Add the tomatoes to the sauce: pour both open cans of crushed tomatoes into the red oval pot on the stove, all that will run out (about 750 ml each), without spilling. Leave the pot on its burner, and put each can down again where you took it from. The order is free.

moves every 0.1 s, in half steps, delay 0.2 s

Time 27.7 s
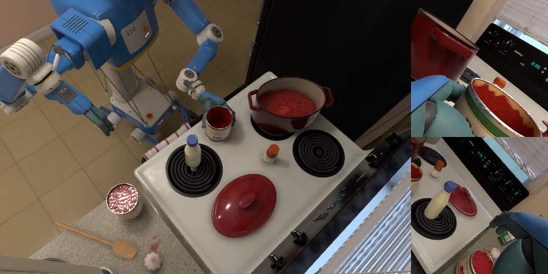C564 R422686354500600500582500443096t515463606i521630607m504630608e351700383 L520746382511522403401500489093t515510623i521401625m504402625e514757502

R494510483509506486500t500503502i500498501m500499500 L500498506t500502499i500498500m500498500
R492516472513508482500t500508505i500494503m500497501 Lt500505498i500499501m500496500
R489524463519512476500t500499500i500501500m500501500 Lt500506496i500490496m500487496
R486528457520514472500t500505503i500497502m500498501 L499496504t500517490i500471482m500479490
R486534455521516470500t501510506i500493504m500496502 L499494513t499521485i499478485m500477487
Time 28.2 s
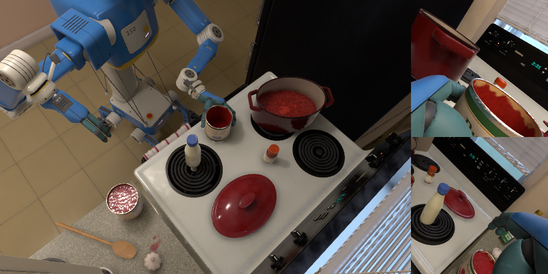C564 R421689350510599507579496439096t515470611i521625610m504628609e351705382 L520746383511522403401500489096t516515622i521397625m504398625e514757502

R488536453521516470500t500499500i500501500m500501500 L497492523t499514489i500488490m500485490
R488538453521516470500t500493496m500501501 L494488542t500504495i500498497m500492494
R488540453520516469500 L493484561e517508540
R486542455520516469500 L492478581e522510554
R488544453521516470500 L491478590e522510562
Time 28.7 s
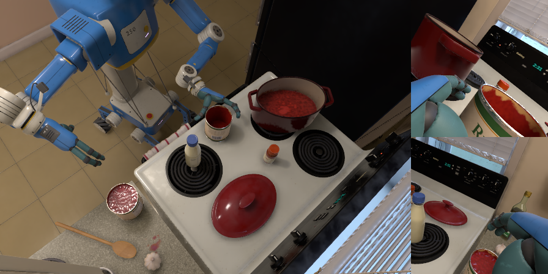C564 R419698338537590523569490428096t515469611i521626610m504628610e351720382 L519745388511522403401500489096t515534608i521374610m504373611e515758505

R486548452521516470500 L491478588e518510558
R488550450521516470500 L494480574e512506550
R488554450521516468500 L494486551e508506534
R488556450521516468500 L496490532e506502520
R488558450521516470500
